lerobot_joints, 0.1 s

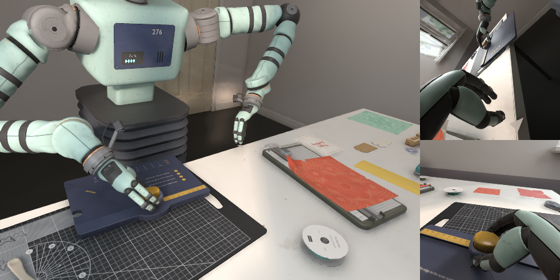R joints 17 52 -27 124 38 -49 91, 473 -158 773, 16 65 -74, 98 -16 8, 38, tips 13 13 104, 18 64 105, 4 65 105. L joints 96 90 -131 136 123 17 -71, 361 209 776, 19 -16 -97, -43 87 -23, 23, tips 13 -21 104, 18 -56 105, 3 -58 105. Torso joints 170. Camera 911 -357 1143, -70 56 -43, 60 80 7
{"right_j1.pos": 16.6, "right_j2.pos": 51.6, "right_j3.pos": -26.7, "right_j4.pos": 124.3, "right_j5.pos": 38.2, "right_j6.pos": -49.3, "right_j7.pos": 90.9, "right_grip.pos": 48, "right_thumb_x.pos": 12.9, "right_thumb_y.pos": 13.4, "right_thumb_z.pos": 104.3, "right_index_x.pos": 17.6, "right_index_y.pos": 64.0, "right_index_z.pos": 105.0, "right_middle_x.pos": 4.0, "right_middle_y.pos": 64.8, "right_middle_z.pos": 105.3, "left_j1.pos": 95.9, "left_j2.pos": 89.8, "left_j3.pos": -131.5, "left_j4.pos": 136.2, "left_j5.pos": 123.1, "left_j6.pos": 16.8, "left_j7.pos": -71.1, "left_grip.pos": 28, "left_thumb_x.pos": 12.7, "left_thumb_y.pos": -21.5, "left_thumb_z.pos": 104.2, "left_index_x.pos": 17.7, "left_index_y.pos": -55.7, "left_index_z.pos": 105.2, "left_middle_x.pos": 3.2, "left_middle_y.pos": -57.9, "left_middle_z.pos": 105.0, "t1.pos": 170.3}

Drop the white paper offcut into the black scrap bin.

{"right_j1.pos": 16.7, "right_j2.pos": 51.7, "right_j3.pos": -26.6, "right_j4.pos": 124.5, "right_j5.pos": 38.3, "right_j6.pos": -49.5, "right_j7.pos": 91.1, "right_grip.pos": 29, "right_thumb_x.pos": 14.5, "right_thumb_y.pos": 32.8, "right_thumb_z.pos": 100.2, "right_index_x.pos": 17.1, "right_index_y.pos": 50.9, "right_index_z.pos": 102.1, "right_middle_x.pos": 3.9, "right_middle_y.pos": 58.7, "right_middle_z.pos": 104.3, "left_j1.pos": 88.9, "left_j2.pos": 92.0, "left_j3.pos": -128.0, "left_j4.pos": 138.9, "left_j5.pos": 120.5, "left_j6.pos": 25.8, "left_j7.pos": -75.3, "left_grip.pos": 18, "left_thumb_x.pos": 13.0, "left_thumb_y.pos": -28.5, "left_thumb_z.pos": 103.1, "left_index_x.pos": 17.7, "left_index_y.pos": -51.9, "left_index_z.pos": 104.3, "left_middle_x.pos": 3.2, "left_middle_y.pos": -54.9, "left_middle_z.pos": 104.5, "t1.pos": 169.1}
